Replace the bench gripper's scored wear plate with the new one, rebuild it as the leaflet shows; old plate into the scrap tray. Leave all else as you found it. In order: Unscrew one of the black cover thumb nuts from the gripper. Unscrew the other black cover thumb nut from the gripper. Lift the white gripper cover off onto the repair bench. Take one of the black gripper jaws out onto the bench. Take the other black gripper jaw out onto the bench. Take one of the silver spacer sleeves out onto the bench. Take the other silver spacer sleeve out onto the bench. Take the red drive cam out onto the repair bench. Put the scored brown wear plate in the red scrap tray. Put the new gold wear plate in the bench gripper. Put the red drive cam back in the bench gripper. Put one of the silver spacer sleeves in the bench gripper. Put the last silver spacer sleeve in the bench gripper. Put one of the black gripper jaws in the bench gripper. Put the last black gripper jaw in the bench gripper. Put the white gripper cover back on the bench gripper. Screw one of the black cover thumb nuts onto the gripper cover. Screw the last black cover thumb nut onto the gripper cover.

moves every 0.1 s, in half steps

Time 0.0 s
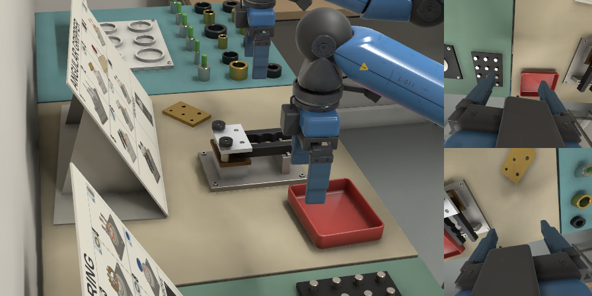C531 R522659595500600500488500599094e599616581 L537652482500600500488500599094e613617473

hold
B503498503
B509493509
B517488517
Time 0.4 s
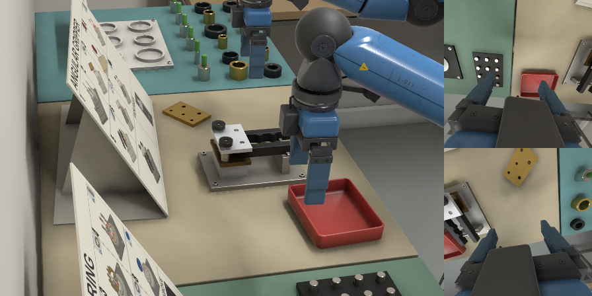C531 R519658593500600500486500599094e597616582 L536652481500600500486500599094e612617473

R494504502 B523484522
B525482524
L494502502 B523482524
B519486519
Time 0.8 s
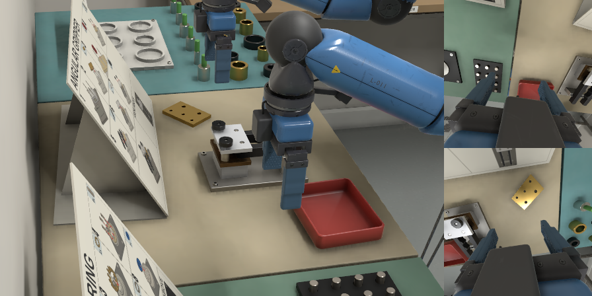C531 R501660589500600500479500598094e581616583 L526653479500600500479500598094e604617476

B511492511
hold
hold
hold
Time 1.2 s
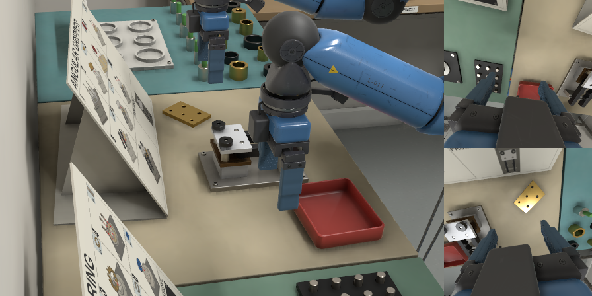C531 R499659588500600500478500598094e577616583 L526652477500600500478500598094e602617476

hold
hold
hold
hold
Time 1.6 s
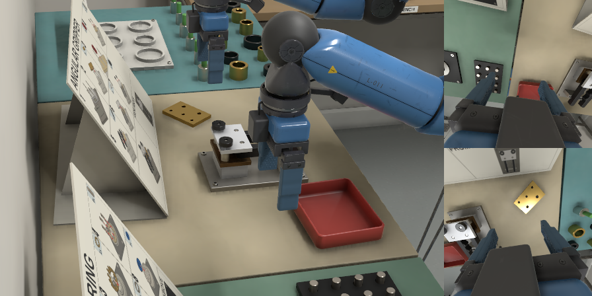C531 R499659588500600500478500598094e577616583 L525652478500600500478500598094e602617476

hold
hold
hold
R503500478500532500460 L500500494500498500500
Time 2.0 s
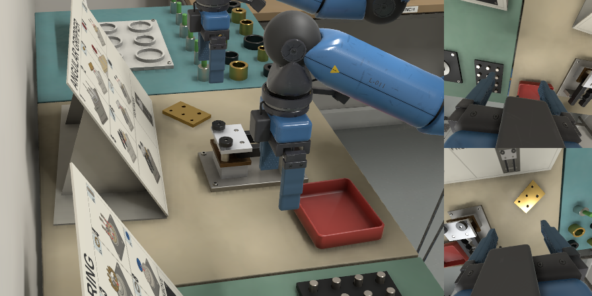C531 R499659588500600500478500598094e577616583 L526652477500600500478500598094e602617476

R505504456500566500460 L499500488500496500500
R505504450500584500460 L501500476500494500500
R507502452500594500460 L504500466500492500500
R507502456500600500462 L506500458500490500500
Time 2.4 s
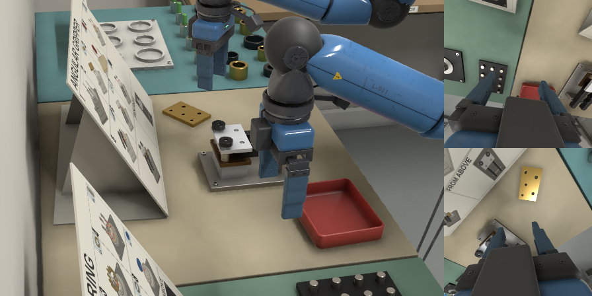C531 R500660578500600500538500593058e579617580 L526652473500600500474500596094e602617474

R506502460500602500500 L507498454500488500500
R506502464500602502500 L505498452500488500500
R506502466500600502500 L503500450500488500500
R504504464498600500500 L503500450500488500500
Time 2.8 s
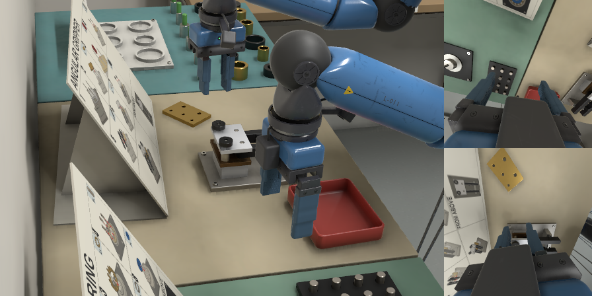C531 R502660569500600501595500530035e580617577 L527652460500600501464500593094e603617471

R504504464498602500500 L505500452500488500500
R504502464500602500500 L505500456500488500500
R506502460500602500500 L504498464498490500500
R506504458500602502500 L504498474498494500500
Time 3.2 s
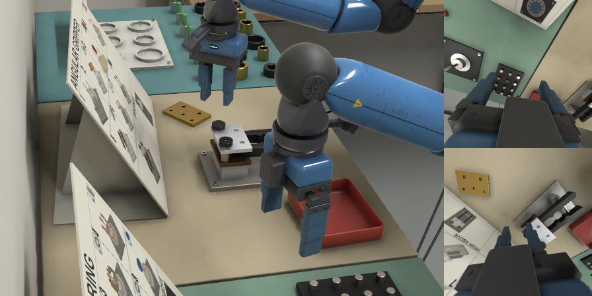C531 R503661560500600500589500454035e580617574 L528652452500600500456500590094e603617468

R507508456500598502500 L503500484500496500500
R507512456498584500500
R504512460498566500500 L500500498
R503508476500538500500
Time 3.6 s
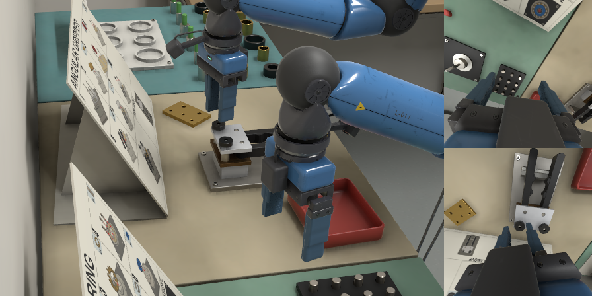C531 R504664552500600500551500414035e581617571 L528652450500600500455500589094e603617467

R502502492500512500500
hold
hold
hold
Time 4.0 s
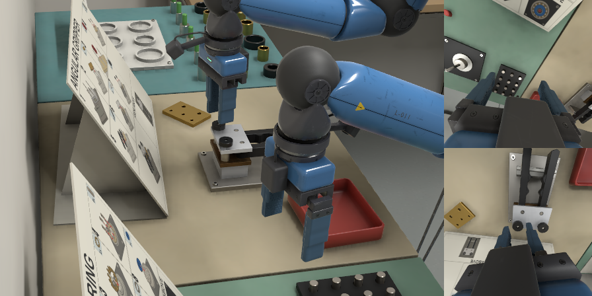C531 R504664551500600500547500412035e581617571 L528652450500600500455500589094e603617467

R498510502
R496522502
R498524500
R500520500
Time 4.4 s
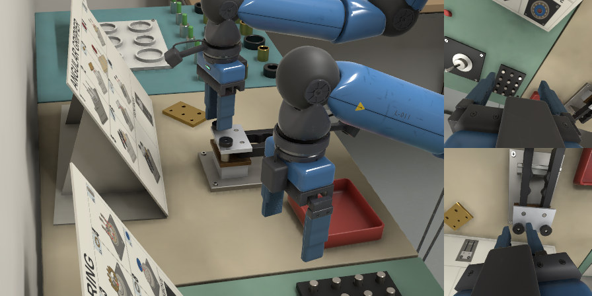C531 R504668551500600500547500412035e581617571 L528652450500600500455500589094e603617467

R500516500
R500510500
hold
hold
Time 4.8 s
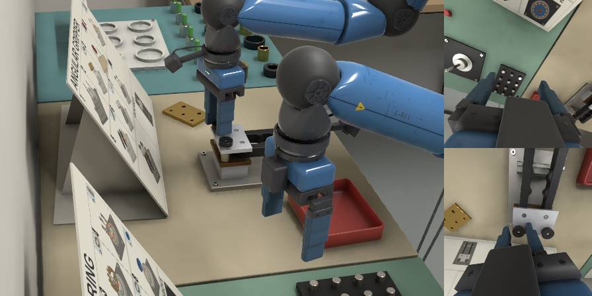C531 R504670551500600500547500412035e581617571 L528652450500600500455500589094e603617467

R502498500500502500465
hold
R500500500
hold
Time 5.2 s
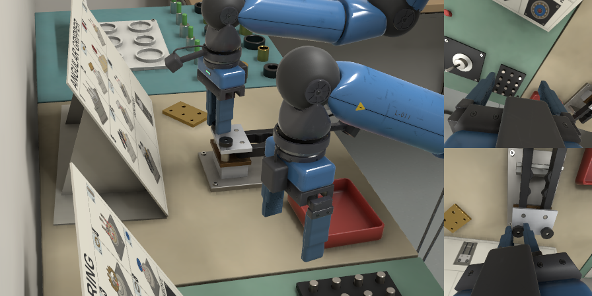C531 R504670551500600500546500411024e581617571 L528652450500600500455500589094e603617467

hold
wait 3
R500500500500452500500
R500500500500406500500
R500500500500394500500
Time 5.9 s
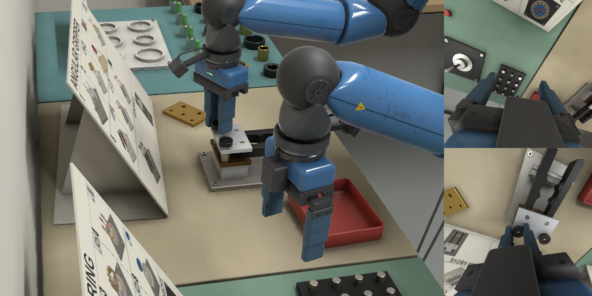C531 R504670551500600500574500433024e581617571 L528652450500600500455500589094e603617467

R500500500500392500500
R500500500500392500500
R500500500500392500500
R500500500500392500500
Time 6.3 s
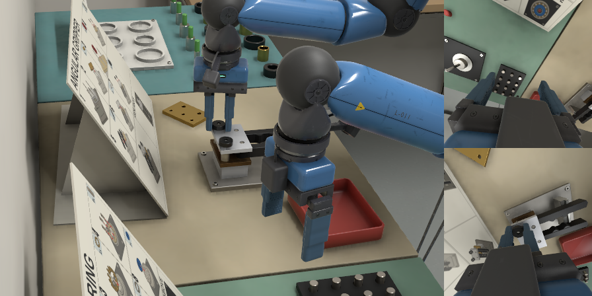C531 R504670551500600500600500499024e581617571 L528652450500600500455500589094e603617467

R500500500500392500500
R500500500500390500500
R500500500500392500500
R500500500500392500500
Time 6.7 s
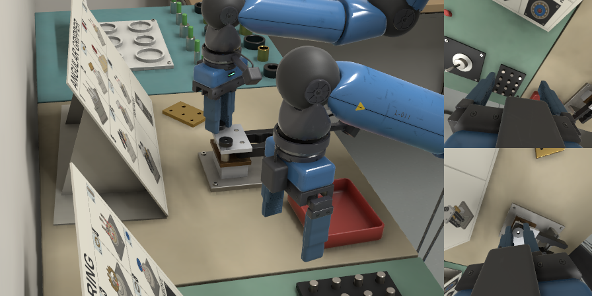C531 R504670551500600500559500580024e581617571 L528652450500600500455500589094e603617467

R500500500500392500500
R500500500500392500500
R500500500500392500500
R500500502500392500500
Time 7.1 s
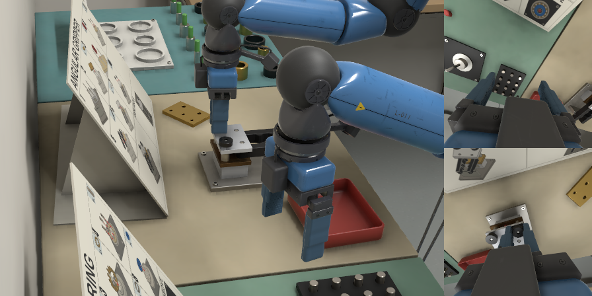C531 R504670551500600500480500598024e581617571 L528652450500600500455500589094e603617467

R500500502500392500500
R500500502500392500500
R500500502502392500500
R500500502502392500500
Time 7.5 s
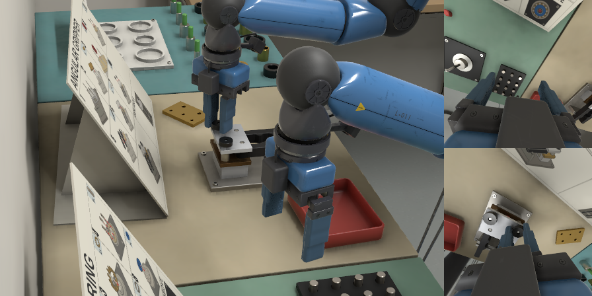C531 R504670550500600500414500551024e581617571 L528652450500600500455500589094e603617467

R500500502500392500500
R500500502500392500500
R500500502500392500500
R500500502500392500500
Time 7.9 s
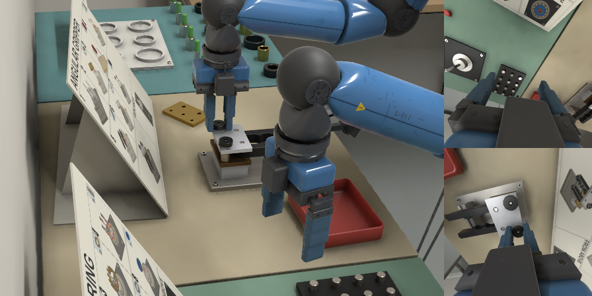C531 R504670550500600500404500471024e581617571 L528652450500600500455500589094e603617467

R500500502500392500500
R500500502500392500500
R500500502500390500500
R500500502500390502500
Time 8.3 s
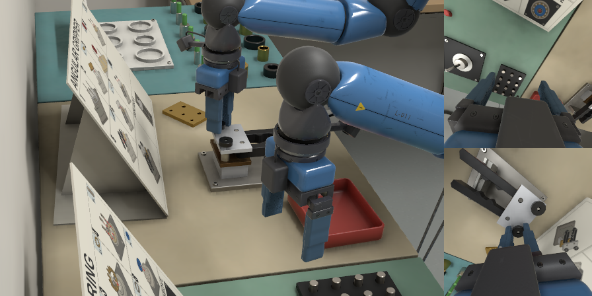C531 R504670551500600500458500409024e581617571 L528652450500600500455500589094e603617467

R500500502500400502514
R500500502500440500511
R498500502500480500500
hold
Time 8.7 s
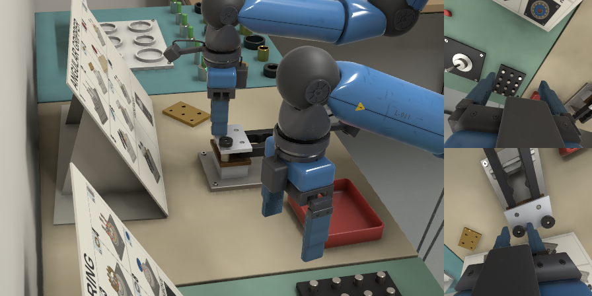C531 R504670551500600500505500400038e581617571 L528652450500600500455500589094e603617467

R500500500500508500500
R502500498500548500500
R502498498500590500500
R500498500500606500500
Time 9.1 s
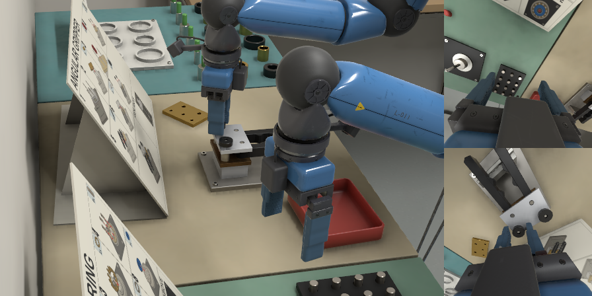C531 R504670551500600500469500405035e581617571 L528652450500600500455500589094e603617467

R500500500500610500500
R500500500500612500500
R500500500500610500500
R500500500500610500500
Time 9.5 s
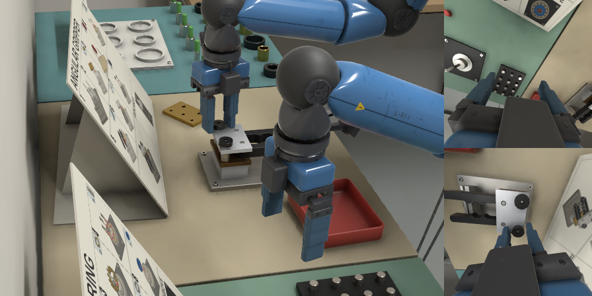C531 R504670551500600500408500460035e581617571 L528652450500600500455500589094e603617467

R502500500500612500500
R502498500500612500500
R500498500500610500500
R500500500500610500500
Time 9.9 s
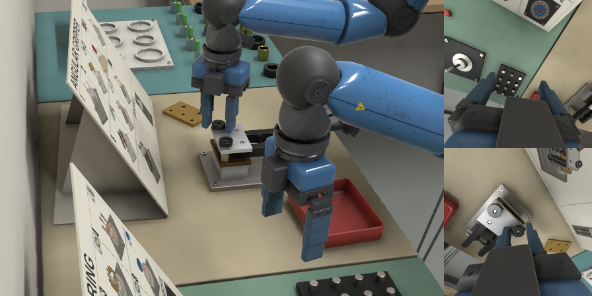C531 R504670551500600500410500544035e581617571 L528652450500600500455500589094e603617467

R500500500500610500500
R500500500500610500500
R500498500500610500500
R500498500500612500500
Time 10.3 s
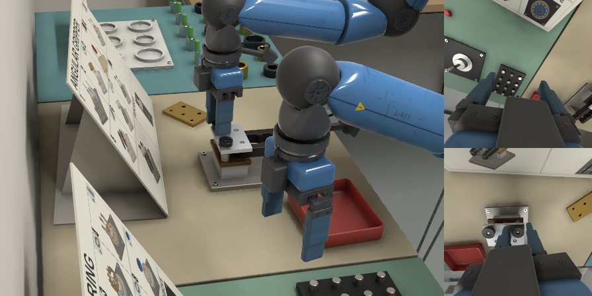C531 R504670551500600500474500596035e581617571 L528652450500600500455500589094e603617467

R500500500500612500500
R500500500500610500500
R500500500500610500500
R502500500500612500500
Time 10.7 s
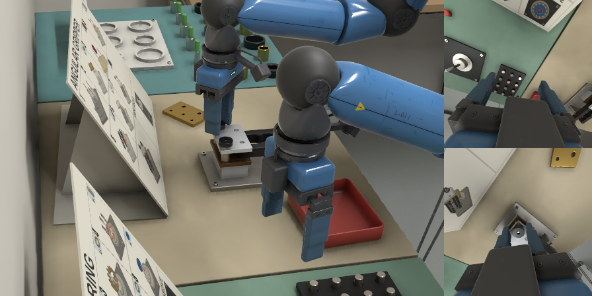C531 R504670551500600500546500589035e581617571 L528652450500600500455500589094e603617467

R502498500500612502500
R500498500500610502500
R500500500498602500465
R500500502498564500500
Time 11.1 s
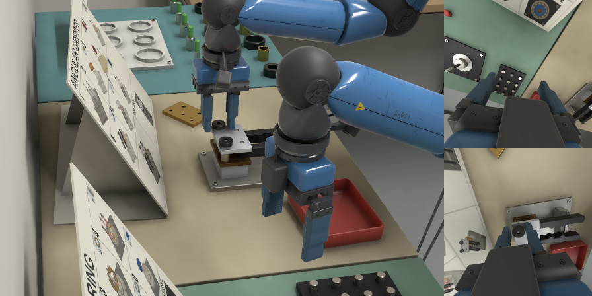C531 R504670551500600500599500515035e581617571 L528652450500600500455500589094e603617467

hold
hold
hold
hold
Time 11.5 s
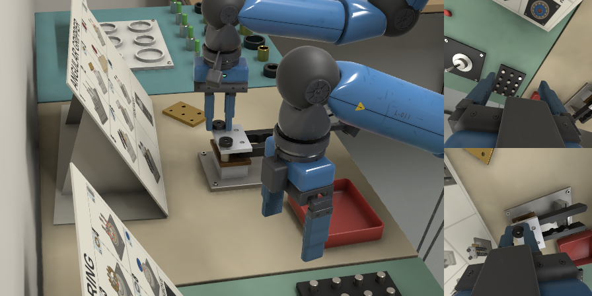C531 R504670551500600500600500505024e581617571 L528652450500600500455500589094e603617467

hold
hold
R500498498500452500500
R500498498500406500500
R500498498500392500500
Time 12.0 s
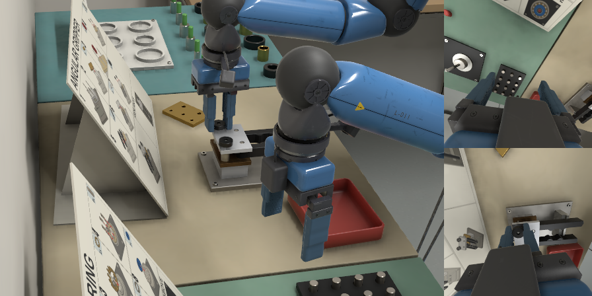C531 R504670551500600500595500530024e581617571 L528652450500600500455500589094e603617467

R500498500500390500500
R502498500500388500500
R502498500500388500500
R502498500500390500500
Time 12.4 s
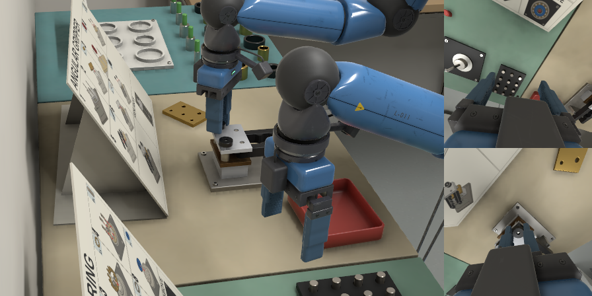C531 R504670551500600500530500595024e581617571 L528652450500600500455500589094e603617467

R502498500500390500500
R502498500500388500500
R502498502500388500500
R502498502500390500500
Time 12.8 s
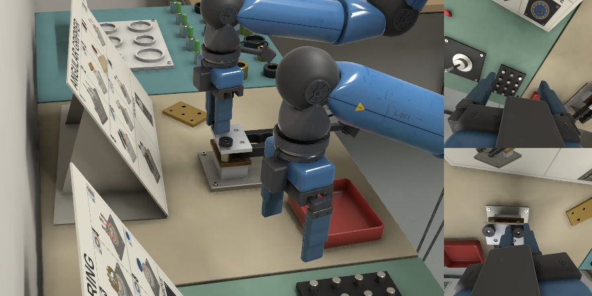C531 R504670550500600500456500590024e581617571 L528652450500600500455500589094e603617467

R502498502500390500500
R502498502500388500500
R502498504500388500500
R502498504500390500500
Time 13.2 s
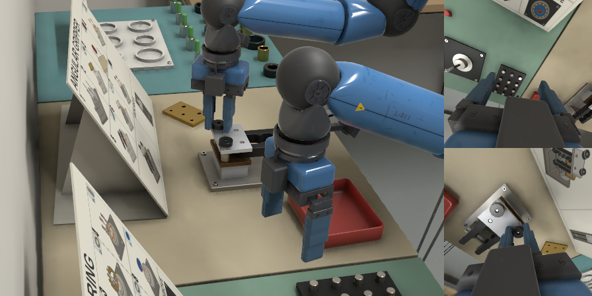C531 R504670550500600500401500515024e581617571 L528652450500600500455500589094e603617467

R500498504500390502500
R500498504500390502500
R500498504500390502500
R498498504500390502500
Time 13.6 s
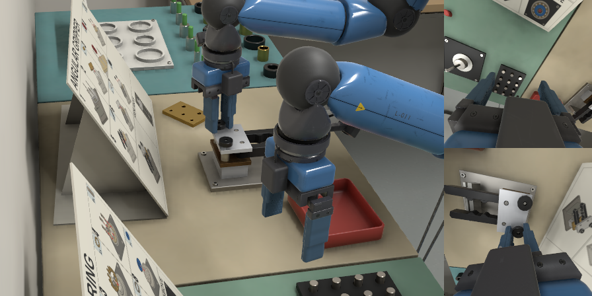C531 R504670550500600500423500436024e581617571 L528652450500600500455500589094e603617467

R498498504500390500500
R498498504500390502500
R498498502500396502515
R498498502500436502511
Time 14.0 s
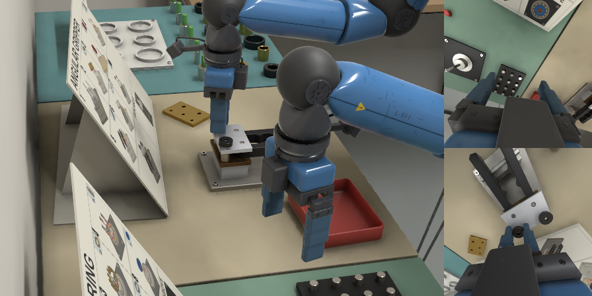C531 R504670551500600500487500401024e581617571 L528652450500600500455500589094e603617467

R498498502500478500500
hold
hold
hold
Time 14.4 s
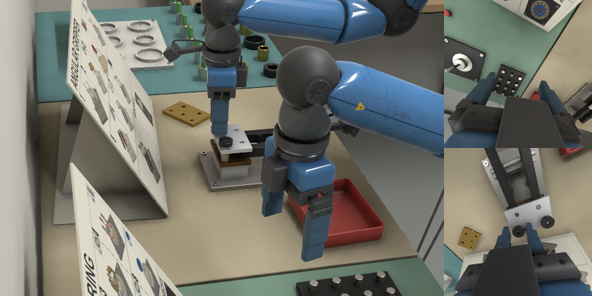C531 R504670551500600500506500400035e581617571 L528652450500600500455500589094e603617467

R500500500500510502500
R500500500500548502500
R500500500500590500500
R500500500500608500500
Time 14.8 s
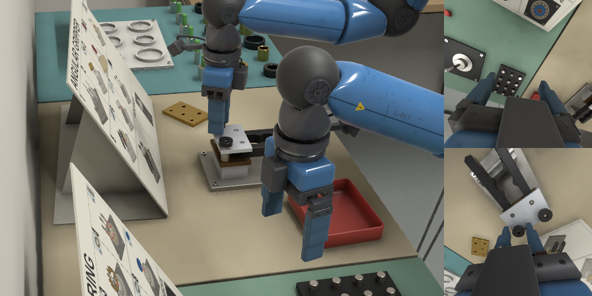C531 R504670551500600500470500405035e581617571 L528652450500600500455500589094e603617467

R500500500500610500500
R500500500500610500500
R500498500500612500500
R502498500500612500500
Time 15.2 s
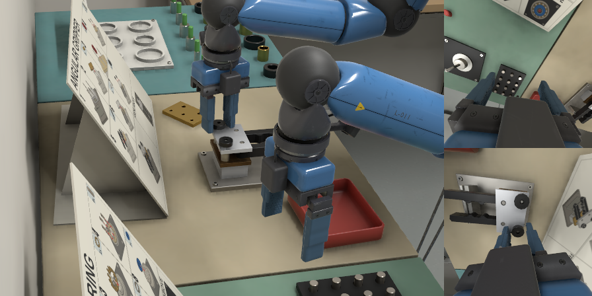C531 R504670551500600500408500461035e581617571 L528652450500600500455500589094e603617467

R502500500500610500500
R500500500500610500500
R500500500500610500500
R500500500500612500500
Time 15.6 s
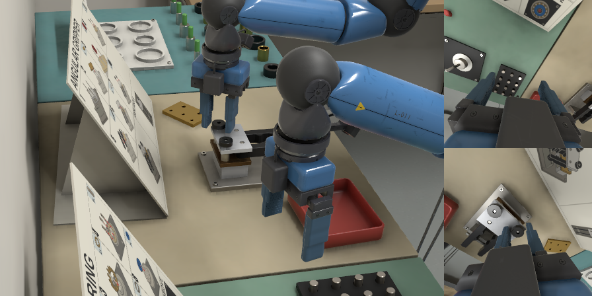C531 R504670551500600500410500543035e581617571 L528652450500600500455500589094e603617467

R500500500500612500500
R500498500500610500500
R500498500498610500500
R500498500498610502500
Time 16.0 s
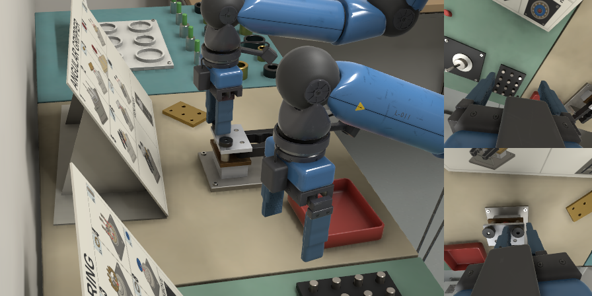C531 R504670551500600500474500596035e581617571 L528652450500600500455500589094e603617467

R502500500500612500500
R502500500500612500500
R500500500500610500500
R500500500500610500500
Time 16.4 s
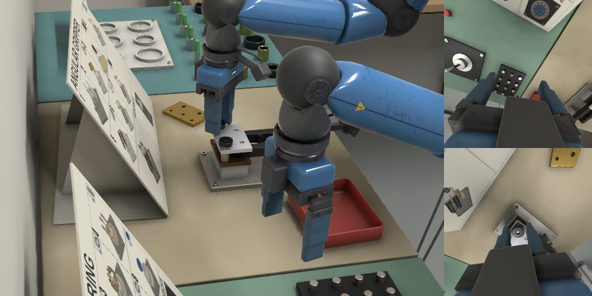C531 R504670551500600500556500583035e581617571 L528652450500600500455500589094e603617467

R500498500500612500500
R500498500500612500500
R500500500500602500465
R500500500500562500500
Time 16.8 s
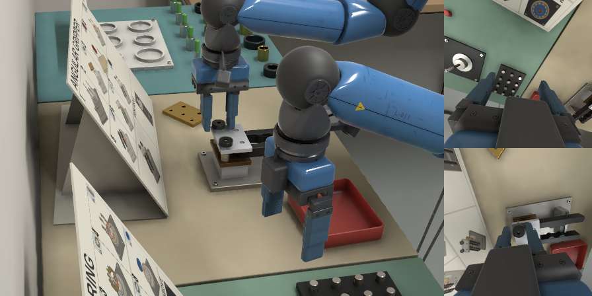C531 R504670551500600500599500515035e581617571 L528652450500600500455500589094e603617467

R500498500500522502500
hold
hold
R500500500
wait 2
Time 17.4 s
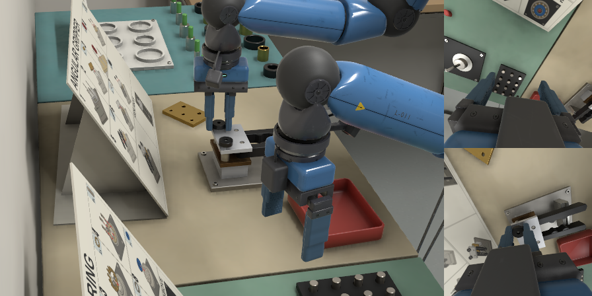C531 R504670551500600500600500505024e581617571 L528652450500600500455500589094e603617467

R500500500500452500500
R500500500500404500500
R500500500500390500500
R500500500500390500500
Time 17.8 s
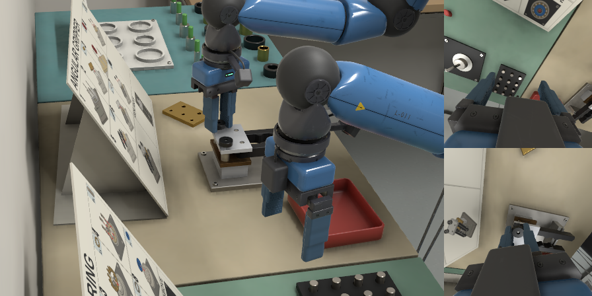C531 R504670551500600500574500567024e581617571 L528652450500600500455500589094e603617467

R500500500500390500500
R500500500500388500500
R500500500500388500500
R500500500500390500500
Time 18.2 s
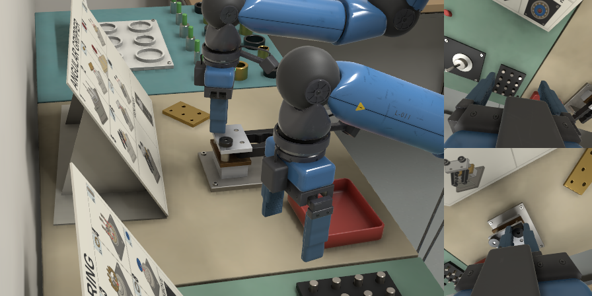C531 R504670551500600500509500600024e581617571 L528652450500600500455500589094e603617467

R500500502500390500500
R500500502502388500500
R500500502502388500500
R500500502502390500500
